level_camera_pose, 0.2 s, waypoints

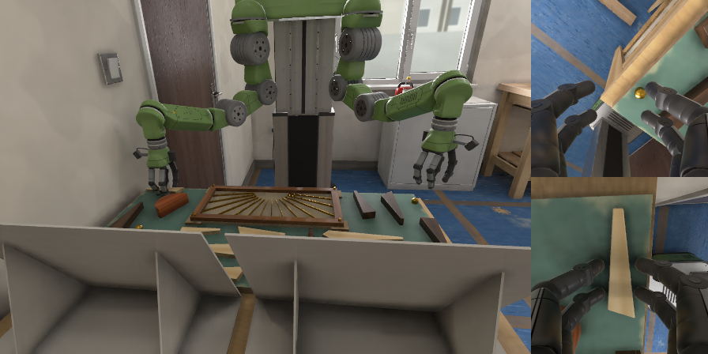R -359 439 913, 0 100 0, 15 0 99, 33, tips 18 -23 147, 18 25 146, -18 25 146, -18 -25 146. L 471 377 785, 0 100 0, -85 0 -52, 53, tips 18 35 146, 18 -34 146, -18 -34 146, -18 34 147. Base. Camera 472, -2 41 91, 100 4 0
R410610478500600500515500599033t500500500i500500500m500500500r500500500 L618594446500600500415500448053t500500500i500500500m500500500r500500500 B500500500

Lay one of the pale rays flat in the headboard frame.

R410610478500600500514500599012t500513500i500489500m500489500r500511500 Li500499500m500499500
